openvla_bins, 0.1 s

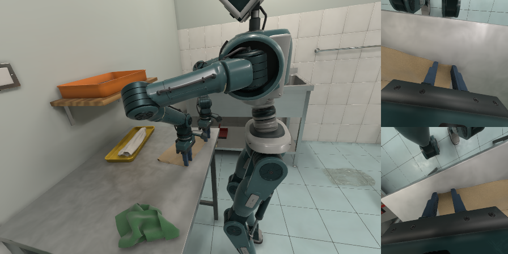R 95 62 1018, 10 90 42, -44 42 -80, 32. L -11 160 836, 10 90 42, -39 43 -82, 32. Base. Camera 1330, -10 -90 -42

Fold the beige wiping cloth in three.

128 129 127 128 128 128 56 129 127 130 128 128 128 56 128 128 128
